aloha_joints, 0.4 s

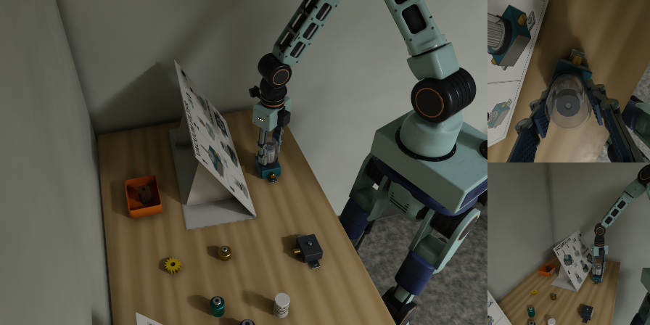R joints 89 39 43 123 -48 36 -115, 274 -317 75, 0 0 -100, -97 -24 0, 49. Torso joints 438. Camera 929 428 1001, -43 -57 -70, -80 60 1
[1.546, 0.687, 0.748, 2.146, -0.835, 0.625, -2.006, 0.36, 0.438]

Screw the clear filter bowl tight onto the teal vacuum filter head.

[1.386, 0.613, 0.547, 2.143, -0.618, 0.545, -1.305, 0.29, 0.438]
